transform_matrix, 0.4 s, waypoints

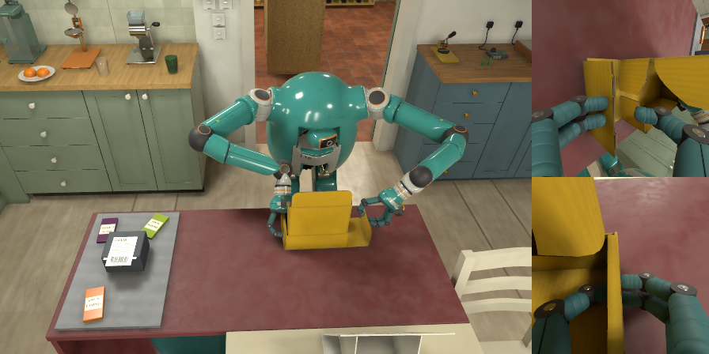R 547 -168 21, 71 -2 -70, -1 -100 2, 4, tips 0 -14 129, 12 6 130, -12 7 130. L 519 113 71, 9 -69 -72, -6 -72 69, 31, tips 0 25 130, 12 -22 131, -12 -24 130. Base. Camera 1515 -277 1113, -76 4 -64, 5 100 0
right matrix: 0.704 -0.012 0.710 0.547 0.005 -1.000 -0.022 -0.168 0.710 0.019 -0.704 0.021; gripper: 0.004; thumb: 0.000 -0.014 0.129; index: 0.012 0.006 0.130; middle: -0.012 0.007 0.130
left matrix: 0.994 -0.056 0.091 0.519 0.023 -0.722 -0.691 0.113 0.104 0.689 -0.717 0.071; gripper: 0.031; thumb: 0.000 0.025 0.130; index: 0.012 -0.022 0.131; middle: -0.012 -0.024 0.130
base: 0.000 0.000 0.000

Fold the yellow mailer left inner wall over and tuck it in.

right matrix: 0.690 -0.021 0.724 0.547 0.004 -0.999 -0.032 -0.167 0.724 0.025 -0.689 0.016; gripper: 0.000; thumb: 0.000 0.003 0.117; index: 0.012 -0.008 0.121; middle: -0.012 -0.008 0.121
left matrix: 0.996 -0.047 0.082 0.518 0.023 -0.722 -0.691 0.157 0.092 0.690 -0.718 0.059; gripper: 0.024; thumb: 0.000 0.021 0.130; index: 0.012 -0.025 0.131; middle: -0.012 -0.017 0.130
